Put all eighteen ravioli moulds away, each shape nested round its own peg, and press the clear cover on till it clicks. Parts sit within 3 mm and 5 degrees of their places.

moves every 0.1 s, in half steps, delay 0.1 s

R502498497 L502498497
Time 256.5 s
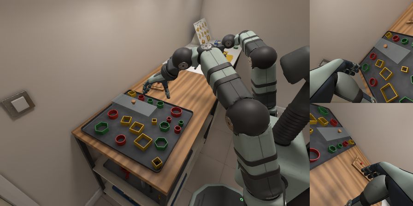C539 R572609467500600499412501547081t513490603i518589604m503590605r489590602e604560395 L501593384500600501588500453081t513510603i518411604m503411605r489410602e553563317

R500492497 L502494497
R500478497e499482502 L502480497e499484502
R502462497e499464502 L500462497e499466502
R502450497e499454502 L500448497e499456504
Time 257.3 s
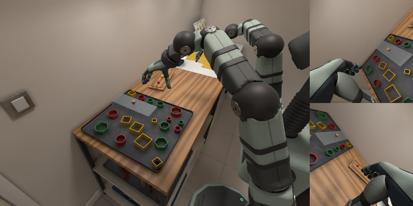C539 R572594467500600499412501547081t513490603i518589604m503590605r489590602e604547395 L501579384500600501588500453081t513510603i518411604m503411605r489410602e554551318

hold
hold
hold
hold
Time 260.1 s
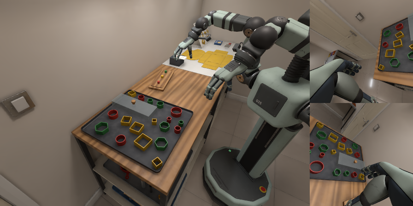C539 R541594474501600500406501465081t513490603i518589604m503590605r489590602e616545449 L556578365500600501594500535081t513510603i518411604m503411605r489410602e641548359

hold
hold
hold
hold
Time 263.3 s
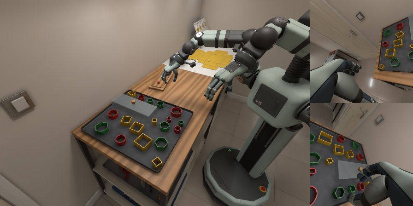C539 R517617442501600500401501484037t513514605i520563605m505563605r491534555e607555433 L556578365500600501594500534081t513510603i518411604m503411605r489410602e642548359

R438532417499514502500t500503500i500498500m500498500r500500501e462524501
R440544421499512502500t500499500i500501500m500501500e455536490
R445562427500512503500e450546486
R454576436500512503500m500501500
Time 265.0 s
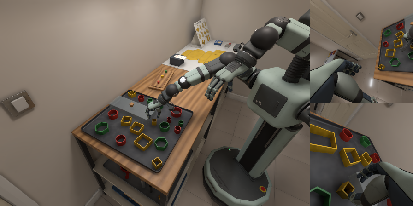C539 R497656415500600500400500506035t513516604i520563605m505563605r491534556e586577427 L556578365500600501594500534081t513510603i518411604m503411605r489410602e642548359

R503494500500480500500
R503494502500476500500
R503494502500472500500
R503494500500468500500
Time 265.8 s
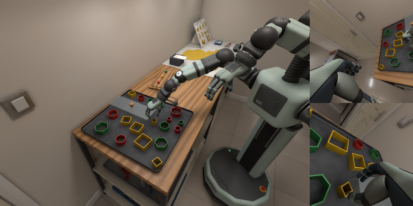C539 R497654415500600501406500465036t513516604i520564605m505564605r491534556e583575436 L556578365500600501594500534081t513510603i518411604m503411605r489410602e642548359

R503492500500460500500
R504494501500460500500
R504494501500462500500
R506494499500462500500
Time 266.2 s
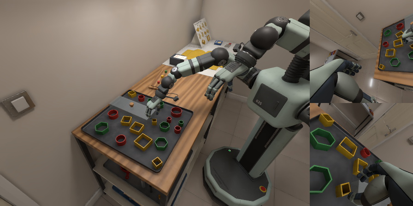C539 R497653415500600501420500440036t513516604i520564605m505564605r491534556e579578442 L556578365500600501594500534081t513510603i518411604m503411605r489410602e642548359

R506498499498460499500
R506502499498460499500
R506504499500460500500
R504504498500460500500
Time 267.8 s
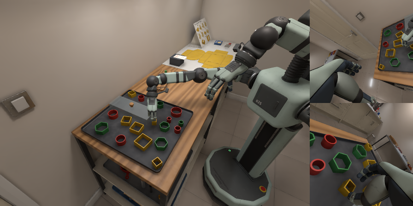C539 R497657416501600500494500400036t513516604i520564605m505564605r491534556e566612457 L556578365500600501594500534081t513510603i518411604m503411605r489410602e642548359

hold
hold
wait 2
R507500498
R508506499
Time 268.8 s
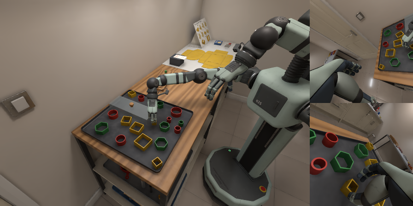C539 R497662415500600500494500400035t513516604i520563605m505563605r491534556e566615457 L556578365500600501594500534081t513510603i518411604m503411605r489410602e642548359

R506518499t500504500i500496500m500495500
Rt500504500i500496500m500495500
Ri500496500m500495500
Rt500499500i500496500m500501500
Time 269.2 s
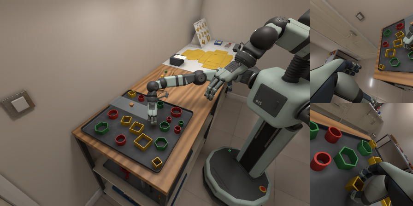C539 R497665415500600500494500400025t513521605i520558605m505558605r491534556e566616457 L556578365500600501594500534081t513510603i518411604m503411605r489410602e642548359

Rt500502500i501500500m500499500r500500499
Rt500507499i500499500m500497499r500500498
Rt501512497i499497499m500494498r500500497
Rt501512497i499495499
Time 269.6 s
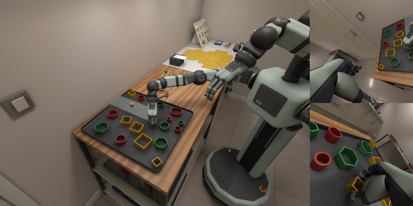C539 R497665415500600500494500400024t513521605i520558605m505557605r491534555e566616457 L556578365500600501594500534081t513510603i518411604m503411605r489410602e642548359

Rt501512497i499494499m500493498r500500498
Rr500500498e499492502
Rr500500498e501480506
R507494501m499493498r500500498
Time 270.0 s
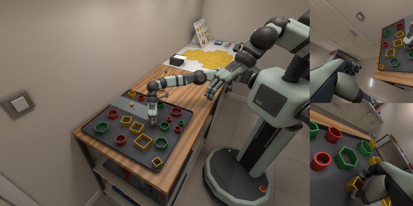C539 R497665415500600500494500400023t513522604i520557606m506557605r491534552e566614458 L556578365500600501594500534081t513510603i518411604m503411605r489410602e642548359

R508476499
R506456499r500500498
R506438499500502503500
R508434506500506503500
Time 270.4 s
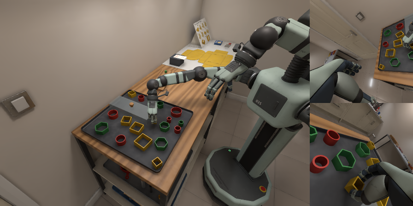C539 R497660415500600500494500400022t513522604i519557606m505557606r491534550e566608459 L556578365500600501594500534081t513510603i518411604m503411605r489410602e642548359

R511440529500516500500r500501498
R513456555500528500500
R516472581500536500500
R518484595498538499500
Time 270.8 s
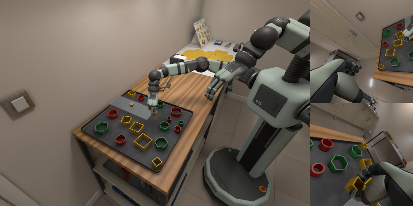C539 R498649423499600500479500402022t513522604i519557606m505557606r491535548e570589466 L556578365500600501594500534081t513510603i518411604m503411605r489410602e642548359

R519494596498540499500t500511497i500494498r500501499
R518498595500540500500
R516498593502538501500
R515498595500538500500
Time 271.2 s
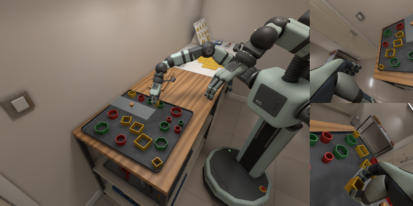C539 R501648441500600499455499411022t513521604i520557605m505556605r491536547e576577472 L556578365500600501594500534081t513510603i518411604m503411605r489410602e642548359

R516498596500540500500
R516498596501540498500
R515498595501540498500
R515498595500540500500
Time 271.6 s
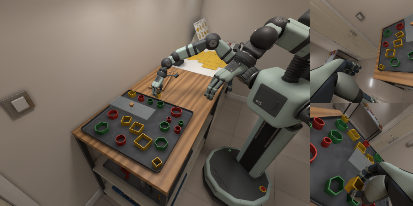C539 R504648463500600500429500429022t513521604i520556605m505556605r491536547e584569481 L556578365500600501594500534081t513510603i518411604m503411605r489410602e642548359

R515498595502540501500
R515496595502538501500
R515496595500538500500
R515498595500540500500
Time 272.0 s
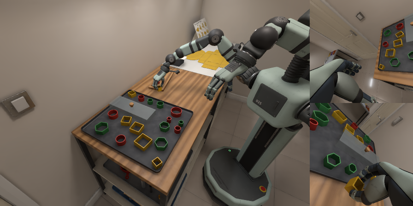C539 R506648481499600500414499449022t513521604i520556605m505556605r491536547e588566485 L556578365500600501594500534081t513510603i518411604m503411605r489410602e642548359

R515498595500540500500
R516498593500538500500
R516498593500538500500
R515498595500540500500
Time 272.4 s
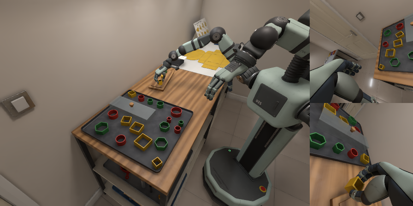C539 R509648504500600499402500479022t513521604i520556605m505556605r491536547e592565493 L556578365500600501594500534081t513510603i518411604m503411605r489410602e642548359

R515496595500540500500
R515496595502540501500
R516500593502540501500
R516502591500538500500
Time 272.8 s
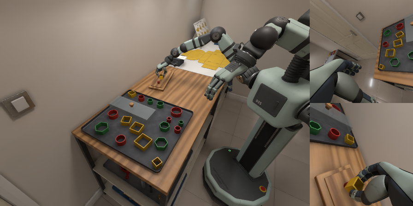C539 R512648524500600500400500508022t513521604i520556605m505556605r491536547e594567497 L556578365500600501594500534081t513510603i518411604m503411605r489410602e642548359

R513506584500534500500
R513512571501530498500
R509518550503522500500
R505518529502514501500
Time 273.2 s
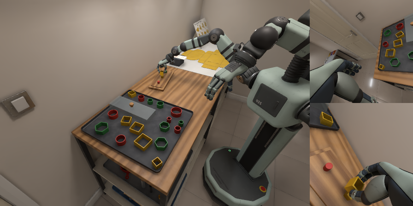C539 R514650541500600499405500531022t513521604i520556605m505556605r491536547e593571501 L556578365500600501594500534081t513510603i518411604m503411605r489410602e642548359

R506512512
R503502502
hold
hold
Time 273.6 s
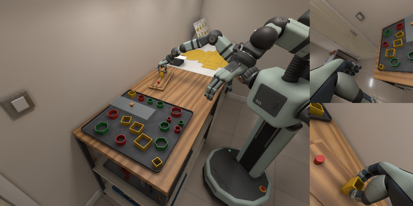C539 R514653544500600500406500535022t513521604i520556605m505556605r491536547e593572502 L556578365500600501594500534081t513510603i518411604m503411605r489410602e642548359

hold
hold
R505496496
R505494496
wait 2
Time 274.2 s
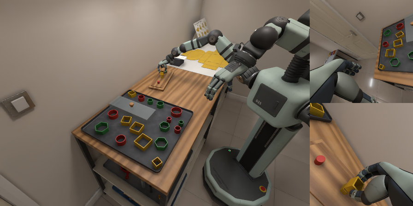C539 R514652543500600500406500535022t513521604i520556605m505556605r491536547e593571502 L556578365500600501594500534081t513510603i518411604m503411605r489410602e642548359

hold
R504498498
R505498494501498498500
R505498494504498498500
R504502495
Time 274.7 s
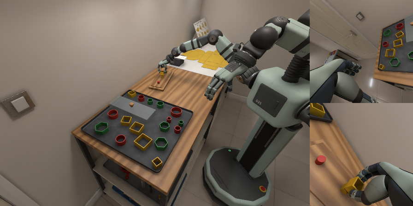C539 R515652543500600501406500534022t513521604i520556605m505556605r491536547e593571502 L556578365500600501594500534081t513510603i518411604m503411605r489410602e642548359

R504506498
R504510498
R504510498
R501510498
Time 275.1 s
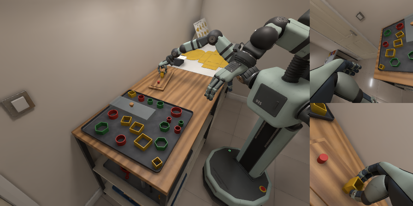C539 R515654542501600502406500534022t513521604i520556605m505556605r491536547e592571501 L556578365500600501594500534081t513510603i518411604m503411605r489410602e642548359

R501508498
R503508500
R504508498
R504510498
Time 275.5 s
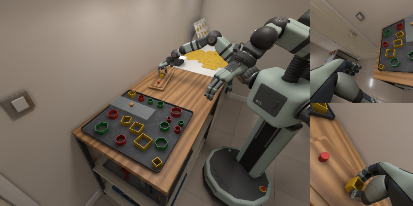C539 R515657542501600502406500534022t513521604i520556605m505556605r491536547e591573502 L556578365500600501594500534081t513510603i518411604m503411605r489410602e642548359

R503508500
R503508500
R501506498t501512497i499495499
R502504497
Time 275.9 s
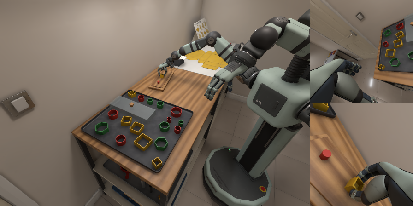C539 R515659542501600502406500534022t513521604i520556605m505556605r491536547e591574502 L556578365500600501594500534081t513510603i518411604m503411605r489410602e642548359

hold
hold
R503498500t501511498i499495499m500494498
R503500500t501505499i500498499m500497499
Rt500499500i501500500m500501500
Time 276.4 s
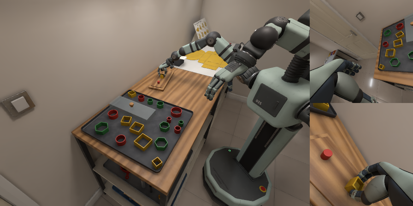C539 R515659542501600502406500534023t513521604i519557605m505556605r491536547e591574502 L556578365500600501594500534081t513510603i518411604m503411605r489410602e642548359

Ri500501500
Ri500501500m500501500
R503494500t500499500i500501500m500501500
R503478500t500498500i500502500m500502500
R502460497t500495500i500505500m500505500r500499501
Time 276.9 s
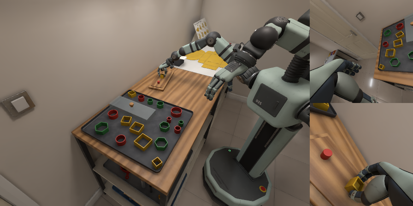C539 R515659543501600502406500534027t513519605i520559605m505558606r491536547e591574502 L556578365500600501594500534081t513510603i518411604m503411605r489410602e642548359

R505444491t500496500i500504500r500499504
R508440481500498500500t500499500i500501500m500501500r500500505
R511454453500494500500t500498500i500502500m500503500r500500506
R515474425500492500500i500502500r500499504
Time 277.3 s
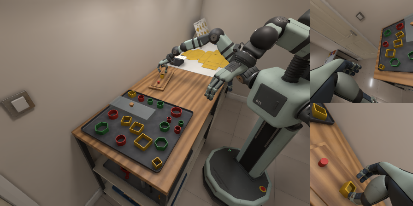C539 R516648538501600501405500532034t513516604i520562605m505562606r491535552e594567498 L556578365500600501594500534081t513510603i518411604m503411605r489410602e642548359

R518488405500492500500r500499503
R518494395500492500500r500499502
R521496392500490500500
R522498390500490500500
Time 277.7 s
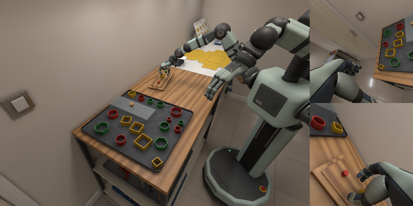C539 R518647520500600502404500527038t513514605i520564605m505565606r491534555e597560490 L556578365500600501594500534081t513510603i518411604m503411605r489410602e642548359

R522498390498490499500
R519498391497490500500
R519498391499490502500
R521500392500490500500
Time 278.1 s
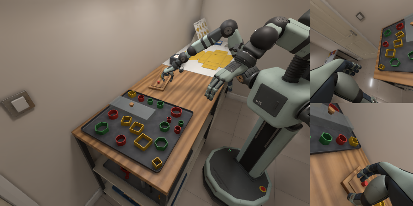C539 R523647495500600501402500519038t513514605i520564605m505565606r491534555e600552476 L556578365500600501594500534081t513510603i518411604m503411605r489410602e642548359

R522498390500490500500
R522498390498490499500
R521498392498490499500
R519498391500490500500
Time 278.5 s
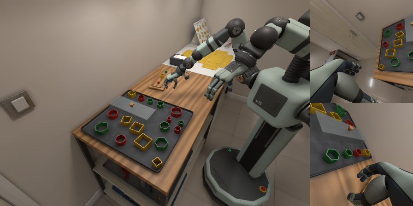C539 R527647472500600501401500512038t513514605i520564605m505565606r491534555e603549464 L556578365500600501594500534081t513510603i518411604m503411605r489410602e641548359

R519500391500490500500
R521500392500490500500
R521498392499490502500
R520498389497490500500
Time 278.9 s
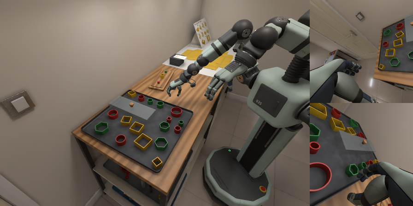C539 R530647452500600501400500506038t513514605i520564605m505565606r491534555e606549454 L556578365500600501594500534081t513510603i518411604m503411605r489410602e641548359

R521498392498490499500
R521500392500490500500
R521508392500490500500
R520518396500492500500e494516465
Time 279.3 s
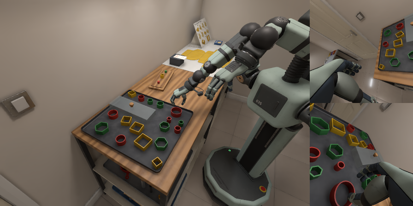C539 R535647427500600501400500498038t513514605i520564605m505565606r491534555e611550439 L556578365500600501594500534081t513510603i518411604m503411605r489410602e641548359

R518532412498492499500e475520480
R513542431497492500500e464524487
R509546459499494502500e463526486
R505540481499496502500e470524487
